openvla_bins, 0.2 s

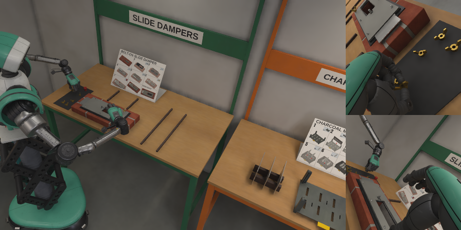R -381 7 1733, -37 18 91, -30 -95 7, 96, tips 15 -8 124, 21 102 125, 4 103 125, -13 103 121, -27 98 105. L -757 -179 2190, -8 75 65, -75 -48 46, 2, tips 18 -34 106, 18 -58 108, 7 -44 67, -10 -41 60, -22 -41 54. Base. Camera 1397, 8 -75 -66

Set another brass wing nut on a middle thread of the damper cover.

128 128 128 128 128 128 255 128 128 128 128 128 128 128 128 128 128 128 128 128 128 128 141 109 105 130 120 119 0 128 128 128 128 128 128 128 128 128 128 128 128 128 128 128 128 128 128
